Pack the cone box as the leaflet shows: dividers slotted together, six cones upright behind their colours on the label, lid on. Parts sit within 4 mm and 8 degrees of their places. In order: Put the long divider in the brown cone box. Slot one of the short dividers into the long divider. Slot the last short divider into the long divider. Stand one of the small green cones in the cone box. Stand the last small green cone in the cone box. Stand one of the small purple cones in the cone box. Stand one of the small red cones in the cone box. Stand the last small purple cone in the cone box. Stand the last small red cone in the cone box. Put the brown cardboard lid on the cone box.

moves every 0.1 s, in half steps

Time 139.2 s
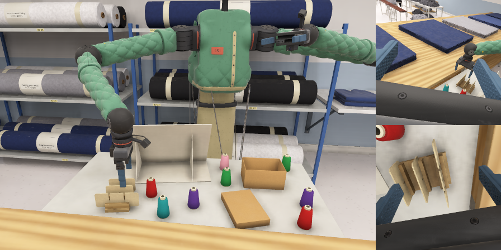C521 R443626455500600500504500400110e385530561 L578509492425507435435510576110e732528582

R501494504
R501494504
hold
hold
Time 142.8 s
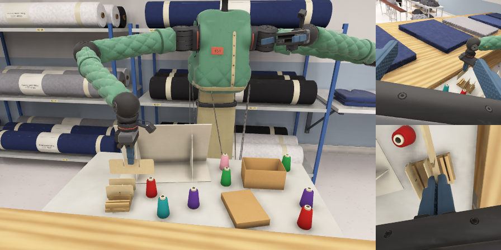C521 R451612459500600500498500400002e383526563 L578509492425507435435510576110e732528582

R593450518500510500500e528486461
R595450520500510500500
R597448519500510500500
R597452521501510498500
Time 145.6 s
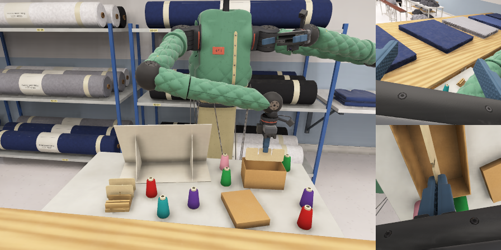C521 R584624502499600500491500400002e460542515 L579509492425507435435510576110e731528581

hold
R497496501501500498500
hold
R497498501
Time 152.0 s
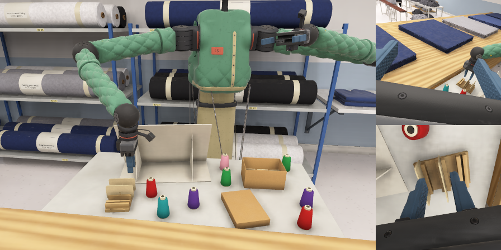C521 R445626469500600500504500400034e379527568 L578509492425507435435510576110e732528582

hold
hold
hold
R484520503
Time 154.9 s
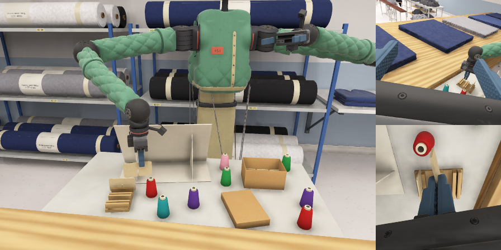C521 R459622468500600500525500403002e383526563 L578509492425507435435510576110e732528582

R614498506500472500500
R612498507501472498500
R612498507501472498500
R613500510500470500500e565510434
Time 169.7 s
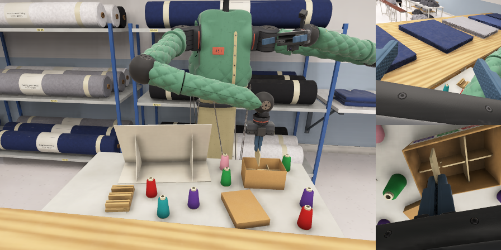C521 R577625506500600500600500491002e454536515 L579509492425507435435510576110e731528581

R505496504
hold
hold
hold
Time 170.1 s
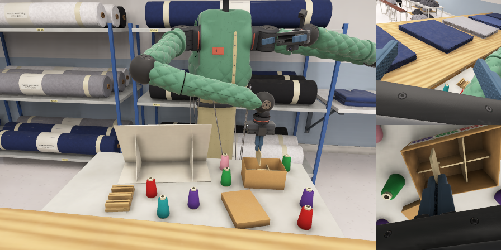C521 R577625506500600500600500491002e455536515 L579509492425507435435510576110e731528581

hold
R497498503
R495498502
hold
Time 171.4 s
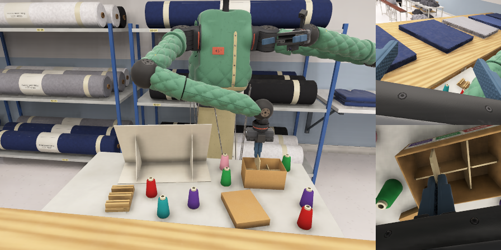C521 R577633506500600500600500491002e456541515 L579509492425507435435510576110e731528581

R499528502
R499528502
R499530502
R497532503
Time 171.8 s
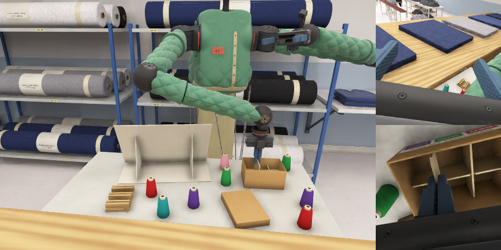C521 R577640506500600500600500491002e457544516 L579509492425507435435510576110e731528581

R497530503
R497526501
R497526501
R499528502
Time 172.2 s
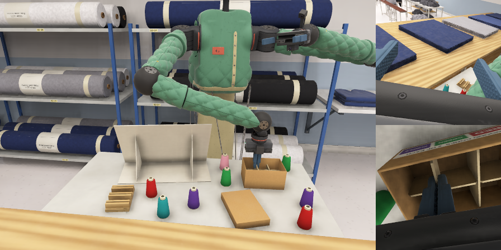C521 R577647506500600500600500491002e458548517 L579509492425507435435510576110e731528581

R499524502
R497514501500500500514
R497504501500500500512
hold
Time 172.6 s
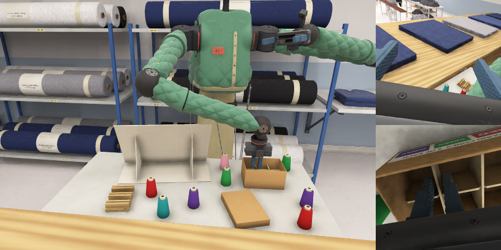C521 R577650506500600500600500491015e459550517 L579509492425507435435510576110e731528581

R499498504
hold
hold
hold
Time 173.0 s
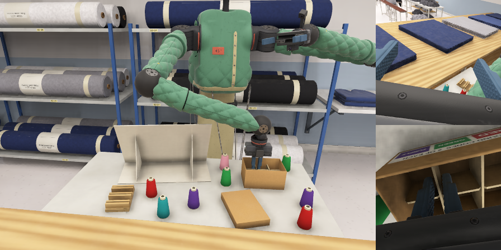C521 R577650506500600500600500491014e459551517 L579509492425507435435510576110e731528581

R497462501
R497424501
R494400500502504501500e487446489
R485398499504510499500e484448492
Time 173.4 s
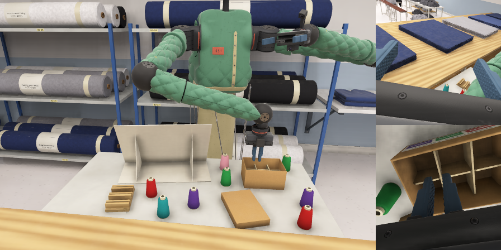C521 R576634506500600501599500489014e456543516 L579509492425507435435510576110e731528581

R475416493509522499500
R467438491511530498500
R460454486514536496500
R462464487512536496500
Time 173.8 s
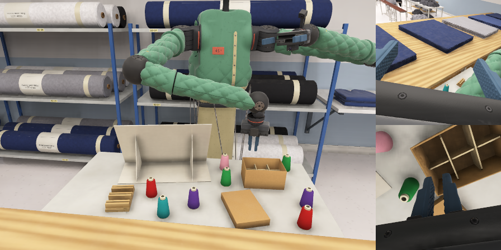C521 R569622503503600509594500467014e447537517 L579509492425507435435510576110e731528581

R462468487512536496500
R463468489513534494500
R463468489513534494500
R464466488511536493500
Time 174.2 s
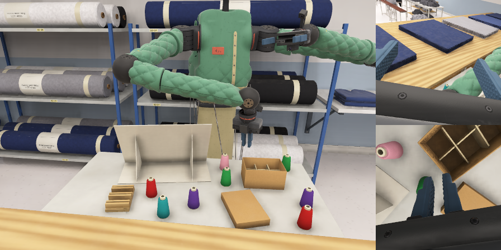C521 R562615500510598516583500444014e437537521 L579509492425507435435510576110e732528581

R465466486509536493500
R463468485510536491500
R463468485510534491500
R465468486510534491500e458498524 L495504502500500500460
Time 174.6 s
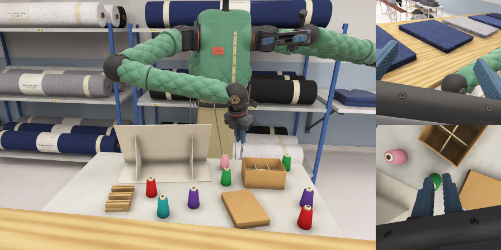C521 R554609497521596518565500424014e426537527 L579509492425507435435510576110e732528581

R465466486508536490500e457498525 L486532504503500497460
R465464486506536489500e457500527 L475566506509502493460
R465466486506534487500e456502529 L466590507511504491460
R466466482506534487500 L464600507511504491468
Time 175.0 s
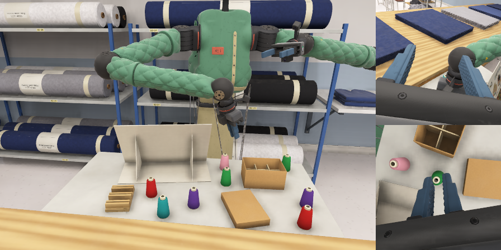C521 R547602493534593516543500410014e415535533 L574524492424515437437508577054e730532579

R462466482506536487500 L462608506512502489500
R464466483505536487500 L464606507511502487500
R465466484503536486500 L463606508513502488500
R466468482502534488500 L465604509512502489500
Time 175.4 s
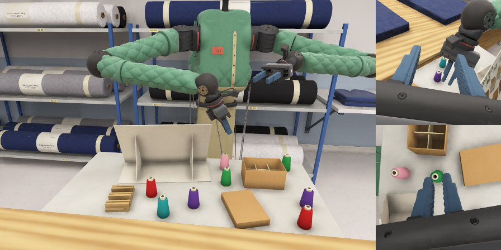C521 R540595489546589508517500402014e404535542 L566548493425526440439507579050e725540574

R464466481500534487500 L463608508512502489500
R464466481500534487500 L466606505512502489500e466542469
R462464481501536485500 L466606507513504488500e462540468
R464466481498536487500 L466604507513504488500
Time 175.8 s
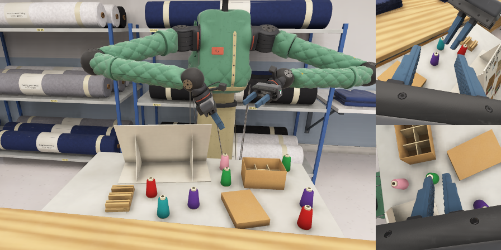C521 R532588484555584495491500400014e395534550 L559572494426538444441504581050e719550569

R464466481498534487500 L466604507510502489500
R465466479498534487500 L466604507510502489500
R463464479496536486500e472488531 L468608508513502488500
R465466479496536488500e476488528 L468602506510500489500
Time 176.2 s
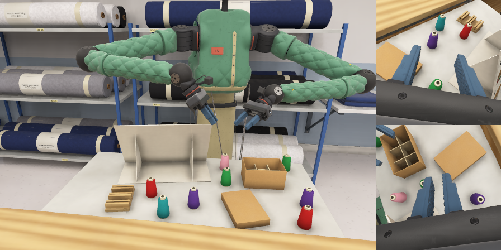C521 R524581479559578479466501406014e387531559 L552594495429548449443502582050e711558564

R463464479494536487500 L468606508510502489500
R463464479493536489500 L468606508511502487500
R461464478493536489500 L470600507511500487500
R462466481493534489500 L472594507510500489500e454536475
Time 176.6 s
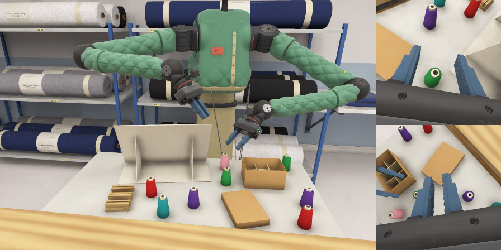C521 R516574474557571460442501418014e381530567 L544617496433558454444501583050e702566558

R462466481491534490500 L479574505509502493500e462528481
R463466479491536490500 L488550504506502494500
R463462479491536490500 L494526504
R462464481490534492500
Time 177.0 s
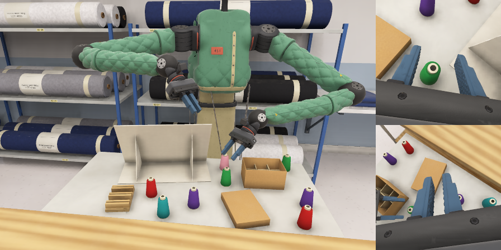C521 R507567469549565442423501436014e377530573 L542627496435562457445500583050e697571556

R465466484489532494500
R467470484489530494500
R474474484491524495500
R479482488492520497500 L502498501
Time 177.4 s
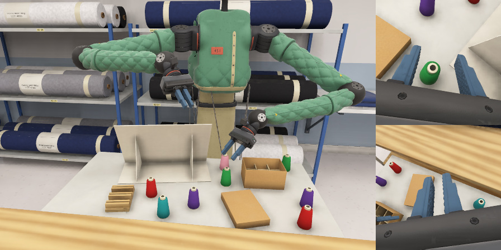C521 R500562465539558429412501453014e375532576 L542627496435562457445500583050e697571556

R489486494496512499500
hold
hold
hold
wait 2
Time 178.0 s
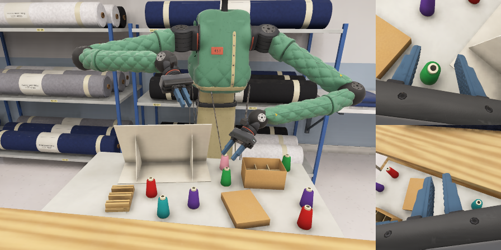C521 R499561465536558427410501456014e375532577 L542627496435562457444500583050e697571556

R505498504 L502496505
hold
L503496503
R503496503
hold
L501502503
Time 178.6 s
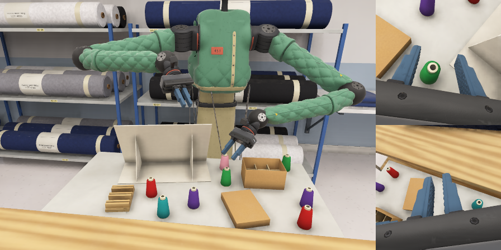C521 R499561465536558427410501456014e375532577 L542627497435562457444500583050e697571556

L499524502
L498548499
L498552499
L498544499
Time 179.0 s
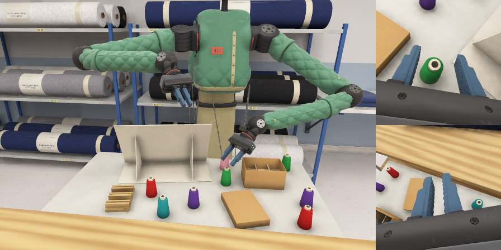C521 R499561465536558427410501456014e375532576 L541635496435562457445500583050e695575557

L501532503
L503520503
L501508503
hold
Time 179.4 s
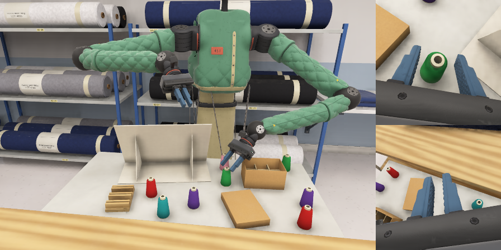C521 R499561465536558427410501456014e375532576 L541640496435562457445500583050e694578558

L501498503
L501498503500500500460
L501498503500500500460
L501496503500500500460
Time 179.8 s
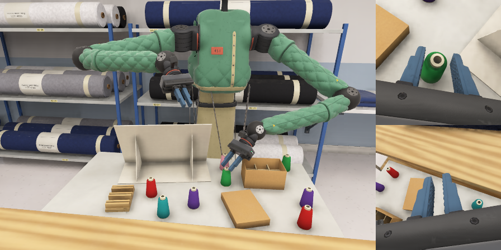C521 R499561465536558427410501456014e375532576 L541641496435562457444500583027e694578558

L503496503500500500463
hold
hold
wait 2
L502464501
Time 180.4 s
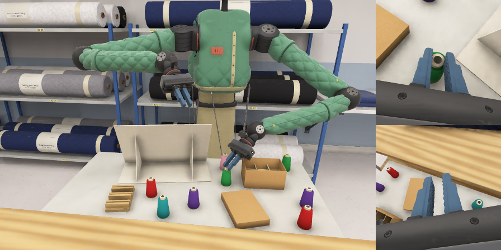C521 R499561465536558427410501456014e375532576 L541641496435563457444500583018e694578558

L502430501e506470483
Re505496491 L504408501e509458480
L509404505500498500500e513454481
L527404503499490502500e525456496
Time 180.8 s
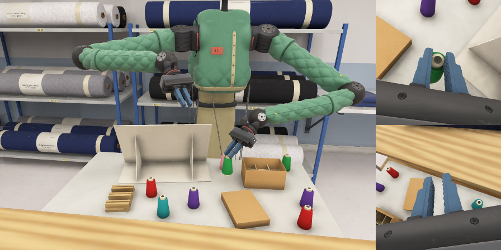C521 R499561465536557427410501456014e375531576 L542623496435563456444500583018e697570556

L551418505499482502500e536470517
L578444508500474500500e548486540
L594470509500470500500e552500558
L605486509500466500500e553504567
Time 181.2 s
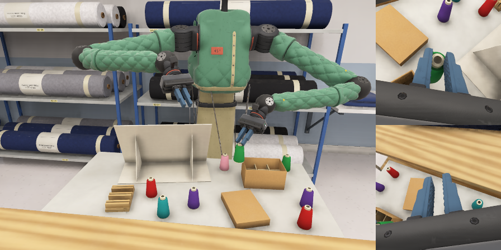C521 R499561465537558427410501456014e375531576 L557611497444562446430500572018e708566564

L607496510500464500500
L603500508498466499500
L595498508498468499500
L576498507500474500500
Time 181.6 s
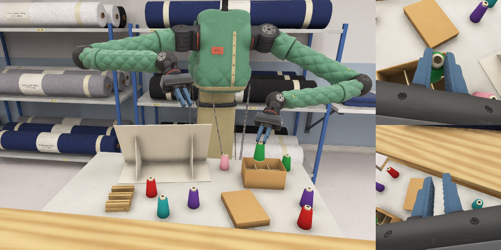C521 R499561465536558427410500456014e375531576 L578611499459562433415500552018e719565579

L549498504500482500500
L527498503
hold
hold
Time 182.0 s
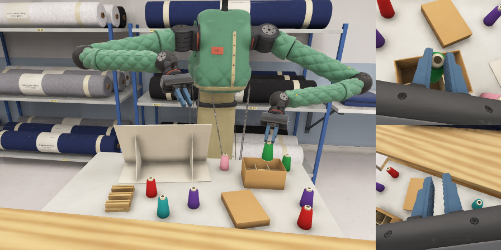C521 R499561465536558427410500456014e375531576 L585611499464562430411500545018e722564583

hold
hold
L492504487
L483512471
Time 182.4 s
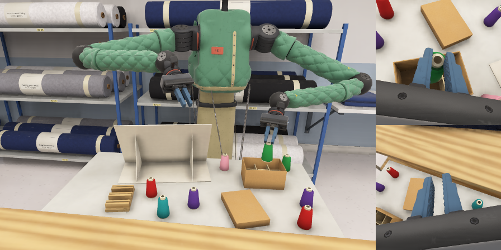C521 R499561465536558427410500456014e375531576 L584612497464562430411500545018e721565582

L484524473
L493536485
L499542496
L499540502
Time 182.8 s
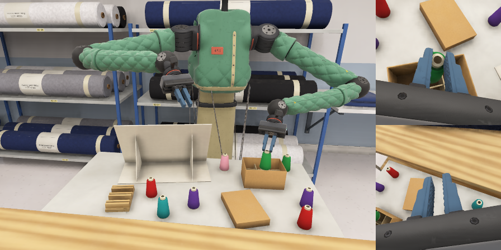C521 R499561465536558427410501456014e375531576 L582620493464562430411500545018e717569580

L501542504
L501544504
L501552503
L502558501
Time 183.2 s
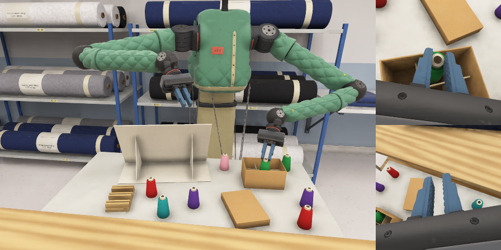C521 R499561465536558427410500456014e375531576 L582631494465563430411500545018e716574582

L501552503
L501538503
L501524503
L501514503500498500515
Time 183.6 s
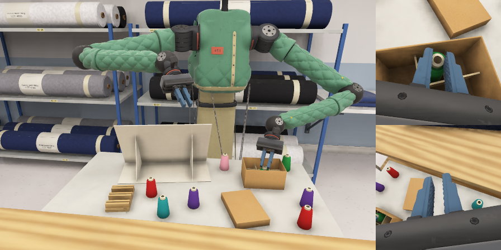C521 R499561465536558427410500456014e375531576 L582639493465562430411500545018e714578583

L501506503500498500507
L501500503
hold
hold
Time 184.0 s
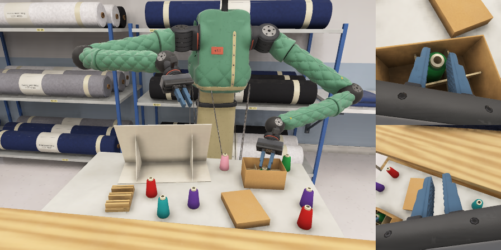C521 R499561465536558427410500456014e375531576 L582639494465562430411500545025e714579584

hold
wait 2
L503462503
L508430507500498500500
L531428526500488500500
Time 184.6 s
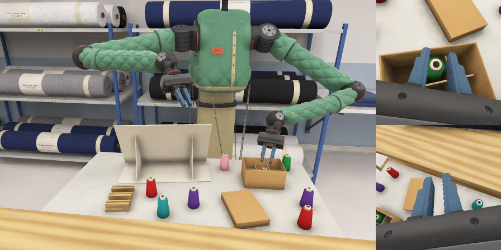C521 R499561465536558427410501456014e375531576 L583630494466562430410500543025e715575583

L556450551500478500525
L576474567500470500500
L583490571500466500500
L584502574500466500500
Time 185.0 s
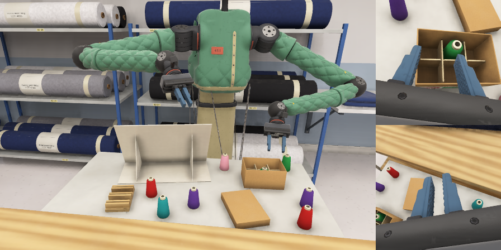C521 R499561465536557427410500456014e375531577 L599626508482563424403500523050e724572595

L585504572500466500500
L581504571500466500500
L576502567500468500500
L560500553498476499500
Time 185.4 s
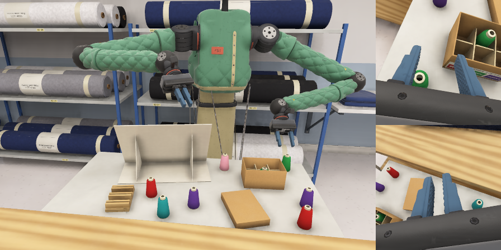C521 R499561465536558427410500456014e375531576 L616626523500563422400499500050e731568608

L544500538499484497500
L523500521501490498500
hold
hold
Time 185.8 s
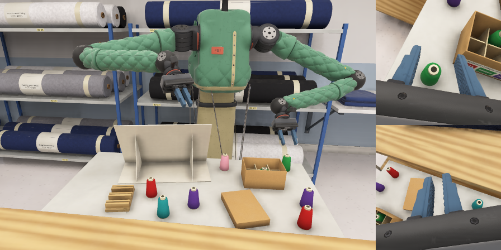C521 R499561465536558427410500456014e375531576 L620627526505563422400500493050e733566612

hold
hold
hold
L499498504
hold
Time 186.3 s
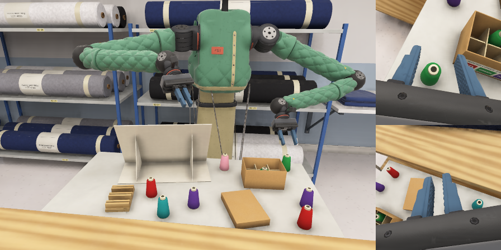C521 R500561465536558427410500456014e375531576 L620627526505563422400500493050e733566612

hold
hold
L498526499
L498552499
L497556501
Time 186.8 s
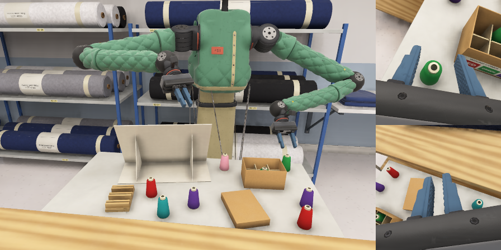C521 R499561465536558427410500456014e375531576 L620632526505563422400500493050e731569613

L499544502
L501530503
L499522504
L499510502
